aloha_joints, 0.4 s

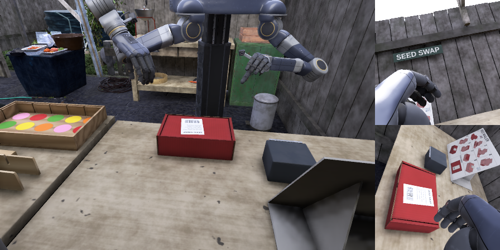R joints 89 76 -52 83 101 -103 -48, 375 -467 230, -1 1 -100, 72 69 0, 58, tips 15 10 125, 21 85 126, 4 82 126, -12 81 122, -28 87 109. L joints 42 53 -110 125 136 46 -71, 404 -88 223, 49 -74 -46, -58 12 -81, 57, tips 15 -11 125, 21 -83 126, 4 -83 125, -13 -84 122, -28 -84 110. Torso joints 508. Base. Camera 1088 -517 445, -83 25 -49, 28 96 2
[0.728, 0.919, -1.928, 2.184, 2.369, 0.795, -1.242, 0.59, 0.015, -0.011, 0.125, 0.021, -0.083, 0.126, 0.004, -0.083, 0.125, -0.013, -0.084, 0.122, -0.028, -0.084, 0.110, 1.560, 1.320, -0.902, 1.449, 1.760, -1.803, -0.832, 0.61, 0.015, 0.010, 0.125, 0.021, 0.085, 0.126, 0.004, 0.082, 0.126, -0.012, 0.081, 0.122, -0.028, 0.087, 0.109, 0.508, 0.000, 0.000, 0.000]

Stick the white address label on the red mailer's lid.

[0.798, 0.956, -1.951, 2.237, 2.388, 0.780, -1.237, 1.00, 0.015, 0.013, 0.124, 0.021, -0.105, 0.124, 0.004, -0.106, 0.125, -0.013, -0.105, 0.121, -0.028, -0.103, 0.102, 1.562, 1.350, -0.880, 1.389, 1.771, -1.837, -0.869, 1.00, 0.015, -0.012, 0.123, 0.021, 0.106, 0.124, 0.004, 0.107, 0.125, -0.013, 0.105, 0.122, -0.028, 0.104, 0.103, 0.508, 0.000, 0.000, 0.000]
